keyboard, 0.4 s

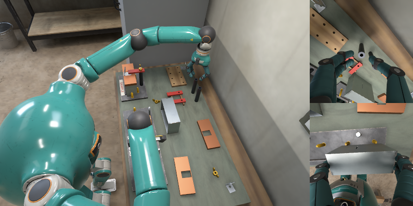R -36 726 313, 1 100 1, 18 1 -98, 126, tips 0 -80 142, 12 79 143, -12 79 142. L 221 715 732, 0 100 -1, 78 0 -62, 35, tips 0 26 145, 12 -25 146, -12 -25 146. Base. Camera 854, 1 79 61, 100 -1 0

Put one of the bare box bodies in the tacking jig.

R> f10
